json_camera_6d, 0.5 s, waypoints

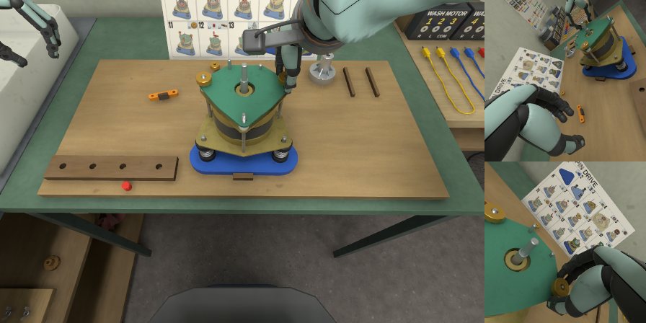R 69 -133 367, 0 50 87, -6 -87 50, 26, tips 12 19 105, 19 59 105, 4 58 105. L -299 -156 333, 0 49 87, -83 49 -27, 29, tips 13 -18 104, 20 -59 105, 5 -60 105. Base. Head 0 46. Camera 1239, 0 -49 -87
{"right": {"position": [0.069, -0.133, 0.367], "rotation": [-0.998, 0.050, -0.025, -0.056, -0.867, 0.496], "gripper": 0.026, "thumb": [0.012, 0.019, 0.105], "index": [0.019, 0.059, 0.105], "middle": [0.004, 0.058, 0.105]}, "left": {"position": [-0.299, -0.156, 0.333], "rotation": [0.565, 0.721, -0.401, -0.825, 0.494, -0.273], "gripper": 0.029, "thumb": [0.013, -0.018, 0.104], "index": [0.020, -0.059, 0.105], "middle": [0.005, -0.060, 0.105]}, "base": [0.000, 0.000, 0.000], "head": [0.000, 0.799]}

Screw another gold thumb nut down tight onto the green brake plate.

{"right": {"position": [0.070, -0.133, 0.367], "rotation": [-0.356, 0.813, -0.461, -0.935, -0.307, 0.179], "gripper": 0.027, "thumb": [0.013, 0.019, 0.105], "index": [0.020, 0.058, 0.105], "middle": [0.005, 0.058, 0.105]}, "left": {"position": [-0.299, -0.156, 0.334], "rotation": [0.571, 0.717, -0.399, -0.821, 0.496, -0.284], "gripper": 0.028, "thumb": [0.013, -0.018, 0.104], "index": [0.020, -0.060, 0.105], "middle": [0.005, -0.059, 0.105]}, "base": [0.000, 0.000, 0.000], "head": [0.000, 0.799]}
